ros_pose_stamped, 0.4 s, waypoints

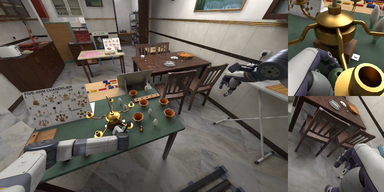R 541 -418 1179, 9 -2 -100, 98 -17 9, 26, tips 15 18 124, 15 76 125, 7 43 74, -10 40 66, -21 39 59. L 535 153 807, 52 -25 -82, -44 -90 0, 43, tips 15 -19 124, 24 -77 125, 6 -77 125, -10 -40 61, -21 -39 55. Base. Head 0 40. Camera 135 0 1477, 77 0 -64, 0 -100 0
right_pose: {position: {x: 0.5409, y: -0.4179, z: 1.1785}, orientation: {x: 0.763, y: 0.644, z: 0.029, w: 0.035}}
right_gripper: {position: 0.0262}
right_thumb: {thumb_x: 0.0150, thumb_y: 0.0181, thumb_z: 0.1242}
right_index: {index_x: 0.0152, index_y: 0.0755, index_z: 0.1252}
right_middle: {middle_x: 0.0065, middle_y: 0.0431, middle_z: 0.0740}
right_ring: {ring_x: -0.0098, ring_y: 0.0404, ring_z: 0.0661}
right_little: {little_x: -0.0210, little_y: 0.0389, little_z: 0.0595}
left_pose: {position: {x: 0.5352, y: 0.1531, z: 0.8075}, orientation: {x: 0.929, y: -0.213, z: 0.296, w: 0.069}}
left_gripper: {position: 0.0427}
left_thumb: {thumb_x: 0.0151, thumb_y: -0.0191, thumb_z: 0.1239}
left_index: {index_x: 0.0239, index_y: -0.0770, index_z: 0.1250}
left_middle: {middle_x: 0.0064, middle_y: -0.0767, middle_z: 0.1248}
left_ring: {ring_x: -0.0098, ring_y: -0.0398, ring_z: 0.0614}
left_little: {little_x: -0.0206, little_y: -0.0389, little_z: 0.0555}
base: {forward: 0.0000, left: 0.0000, turn_left: 0.000}
head: {pan: -0.002, tilt: 0.693}

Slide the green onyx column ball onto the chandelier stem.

right_pose: {position: {x: 0.5409, y: -0.4178, z: 1.1785}, orientation: {x: 0.763, y: 0.644, z: 0.029, w: 0.035}}
right_gripper: {position: 0.0275}
right_thumb: {thumb_x: 0.0148, thumb_y: 0.0181, thumb_z: 0.1242}
right_index: {index_x: 0.0151, index_y: 0.0759, index_z: 0.1257}
right_middle: {middle_x: 0.0065, middle_y: 0.0431, middle_z: 0.0741}
right_ring: {ring_x: -0.0098, ring_y: 0.0406, ring_z: 0.0658}
right_little: {little_x: -0.0216, little_y: 0.0386, little_z: 0.0597}
left_pose: {position: {x: 0.5342, y: 0.1538, z: 0.8116}, orientation: {x: 0.929, y: -0.214, z: 0.293, w: 0.069}}
left_gripper: {position: 0.0281}
left_thumb: {thumb_x: 0.0162, thumb_y: -0.0320, thumb_z: 0.1218}
left_index: {index_x: 0.0235, index_y: -0.0695, index_z: 0.1240}
left_middle: {middle_x: 0.0064, middle_y: -0.0703, middle_z: 0.1238}
left_ring: {ring_x: -0.0099, ring_y: -0.0403, ring_z: 0.0585}
left_little: {little_x: -0.0208, little_y: -0.0395, little_z: 0.0525}
base: {forward: -0.0001, left: 0.0001, turn_left: 0.000}
